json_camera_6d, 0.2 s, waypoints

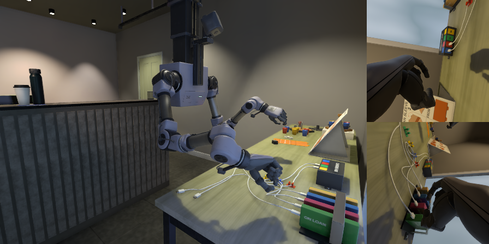R 311 219 619, 56 75 -35, 74 -27 62, 11, tips 16 28 109, 22 65 109, 5 43 74, -11 40 66, -27 38 60. L 626 16 1171, 68 71 19, -29 2 96, 15, tips 15 -26 108, 23 -67 109, 5 -44 74, -11 -40 66, -27 -38 60. Base. Camera 1239, 0 -99 -16
{"right": {"position": [0.311, 0.219, 0.619], "rotation": [-0.375, 0.608, 0.700, 0.735, -0.265, 0.623], "gripper": 0.011, "thumb": [0.016, 0.028, 0.109], "index": [0.022, 0.065, 0.109], "middle": [0.005, 0.043, 0.074], "ring": [-0.011, 0.040, 0.066], "little": [-0.027, 0.038, 0.060]}, "left": {"position": [0.626, 0.016, 1.171], "rotation": [-0.670, 0.708, -0.222, -0.291, 0.024, 0.957], "gripper": 0.015, "thumb": [0.015, -0.026, 0.108], "index": [0.023, -0.067, 0.109], "middle": [0.005, -0.044, 0.074], "ring": [-0.011, -0.040, 0.066], "little": [-0.027, -0.038, 0.060]}, "base": [0.000, 0.000, 0.000]}

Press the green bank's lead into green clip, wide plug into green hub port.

{"right": {"position": [0.310, 0.219, 0.619], "rotation": [-0.372, 0.607, 0.702, 0.738, -0.265, 0.621], "gripper": 0.011, "thumb": [0.015, 0.027, 0.109], "index": [0.022, 0.066, 0.109], "middle": [0.005, 0.043, 0.074], "ring": [-0.012, 0.040, 0.066], "little": [-0.027, 0.038, 0.059]}, "left": {"position": [0.626, 0.016, 1.171], "rotation": [-0.670, 0.709, -0.222, -0.291, 0.024, 0.957], "gripper": 0.015, "thumb": [0.015, -0.026, 0.108], "index": [0.023, -0.067, 0.109], "middle": [0.005, -0.044, 0.074], "ring": [-0.011, -0.040, 0.066], "little": [-0.027, -0.038, 0.060]}, "base": [0.000, 0.000, 0.000]}
